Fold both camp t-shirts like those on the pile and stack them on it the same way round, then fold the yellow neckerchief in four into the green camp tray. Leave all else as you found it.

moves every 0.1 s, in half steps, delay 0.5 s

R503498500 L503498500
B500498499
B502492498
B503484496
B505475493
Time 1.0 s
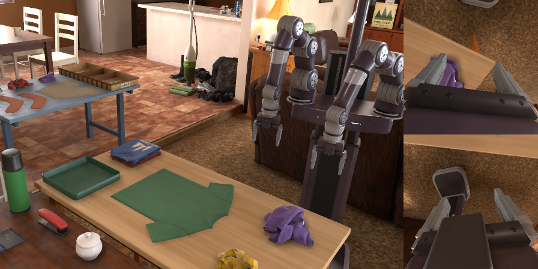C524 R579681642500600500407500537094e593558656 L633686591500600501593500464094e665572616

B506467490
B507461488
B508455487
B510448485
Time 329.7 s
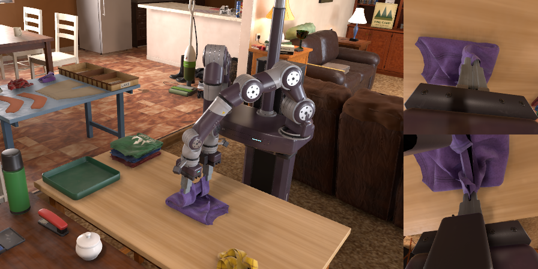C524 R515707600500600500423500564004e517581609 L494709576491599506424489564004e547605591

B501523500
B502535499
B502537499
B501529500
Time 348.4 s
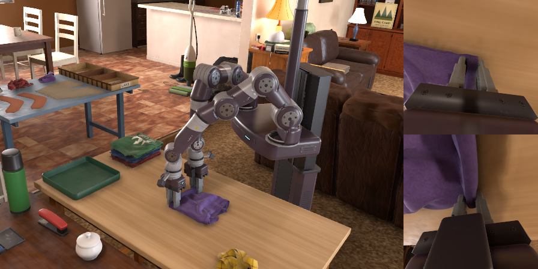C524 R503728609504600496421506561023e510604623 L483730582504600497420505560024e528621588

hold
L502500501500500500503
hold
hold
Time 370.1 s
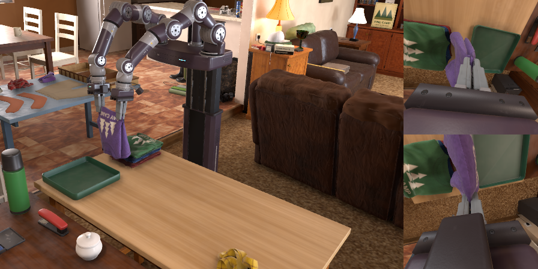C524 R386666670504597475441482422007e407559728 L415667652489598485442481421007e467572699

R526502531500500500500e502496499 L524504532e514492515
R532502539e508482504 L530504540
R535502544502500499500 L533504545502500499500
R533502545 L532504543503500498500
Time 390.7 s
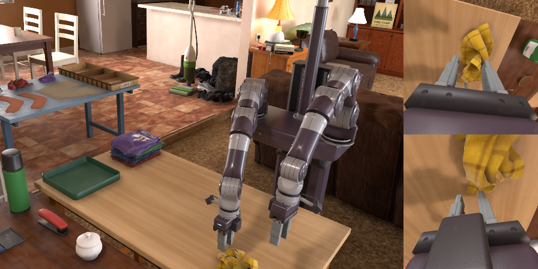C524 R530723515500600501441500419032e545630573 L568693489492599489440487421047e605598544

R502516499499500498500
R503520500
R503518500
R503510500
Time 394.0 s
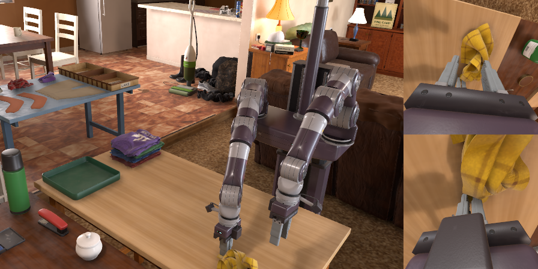C524 R530729514500600499441499419000e545638573 L568693489492599489440487421047e605598544

hold
hold
R499506506
hold
R501504507
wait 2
R501506507
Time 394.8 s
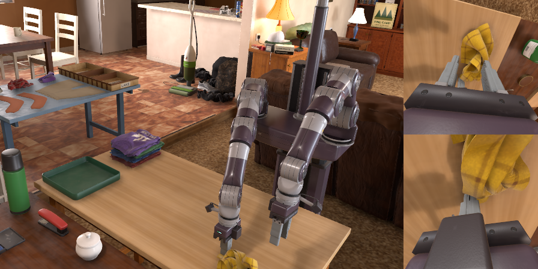C524 R530729514500600500441500419000e545638573 L568693489492599489440487421047e605598544

hold
hold
R501504507
hold
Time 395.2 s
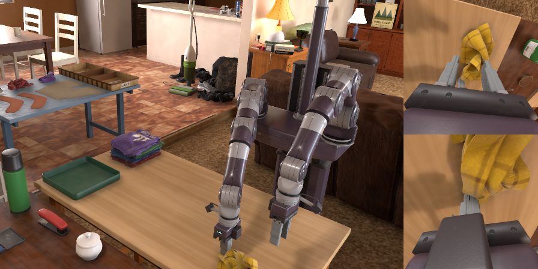C524 R530729514500600500441500419000e545638573 L568693489492599489440487421047e605598544

hold
R501506507
hold
R501504507
hold
hold
R501506507
hold
R501504507
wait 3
R502506506
hold
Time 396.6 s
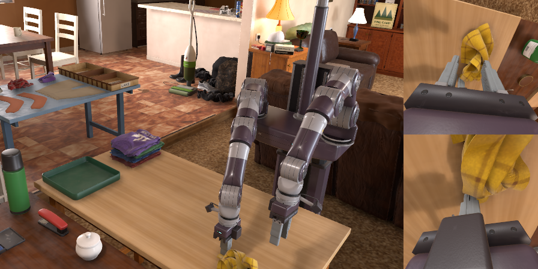C524 R530729514500600500441500419000e545638573 L568693489492599489440487421047e605598544

R501504507
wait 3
R501506504
hold
R501504507
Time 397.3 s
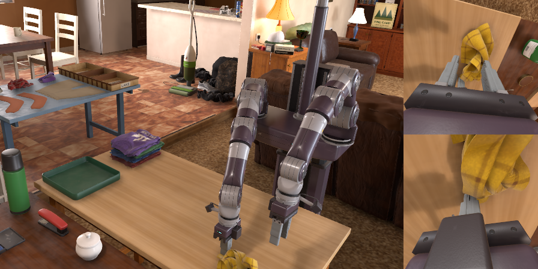C524 R530729514500600500441500419000e545638573 L568693489492599489440487421047e605598544

hold
hold
hold
hold
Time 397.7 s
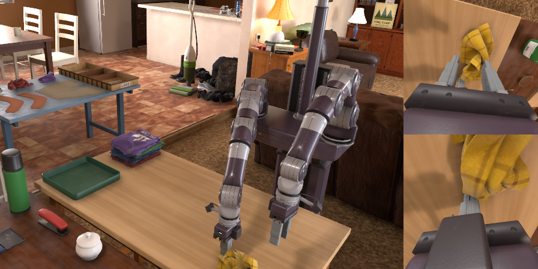C524 R530729514500600500441500419000e545638573 L568693489492599489440486421047e605598544

R502506506
hold
hold
R501504507
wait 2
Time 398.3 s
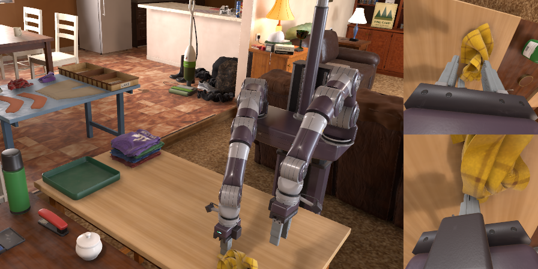C524 R530729514500600500441500419000e545638573 L568693489492599489440487421047e605598544

R501506507
hold
R502504506
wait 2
R501506507
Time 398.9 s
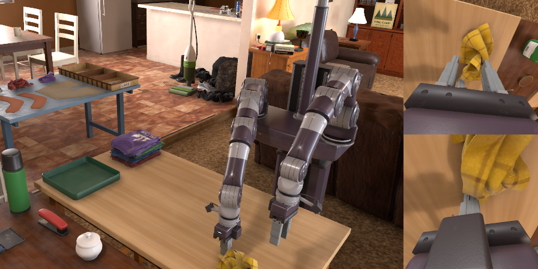C524 R530729514500600500441500419000e545638573 L568693489492599489440487421047e605598544

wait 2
R501494504
R501490507500502500510
R501486504
R501482504500500500514
R501480504
R500482503500500500514
R500484503
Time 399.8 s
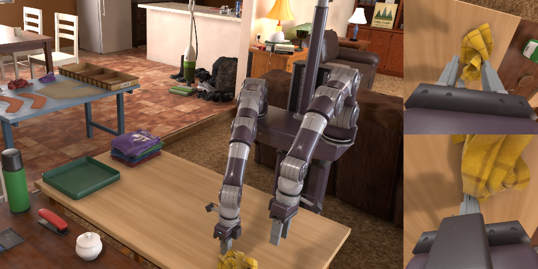C524 R530729514500600500441500419000e545638573 L568693489492599489440487421047e605598544

R501488504
R500490503
hold
hold
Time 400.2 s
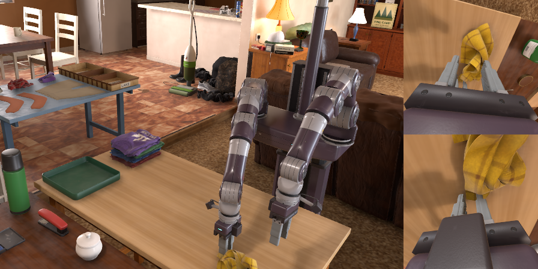C524 R530726515500600500441500419024e545633573 L568693489492599489440487421047e605598544

hold
R504498505 L502498503 B501500500
R506498508 L506498508 B503499500
R509498511 L510498513 B506499500
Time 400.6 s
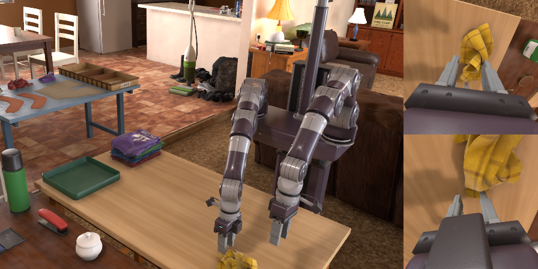C524 R530723514500600500441500419038e545630572 L568693489492599489440487421047e605598544

R512498516 L512500516 B509499500
R516500518 L515498516 B511498500
R519498518 L519498518 B513497500
R520498520 L519498521 B514498501
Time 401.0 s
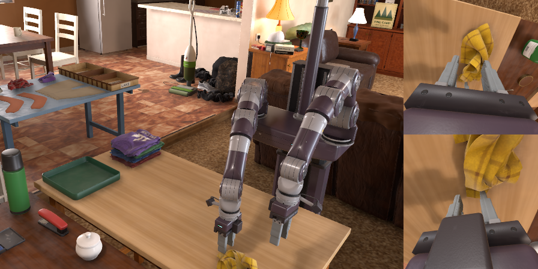C524 R531723515500600500441500419038e545630572 L568693489492599489440486421047e605598544

R519496521 L519498521 B513498501
R518496519 L518498517 B511498500
R515496516 L515498516 B510498500
R510498513 L511498514 B508499500
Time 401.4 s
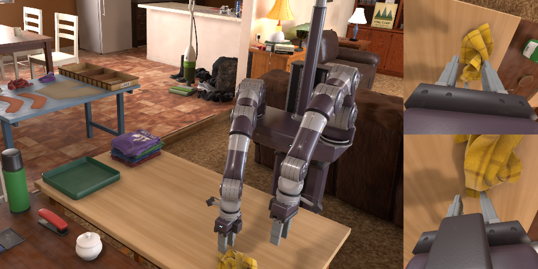C524 R530723515500600500441500419038e543626570 L568693489492599489440486421047e604596543

R506498508
hold
L504496505
hold
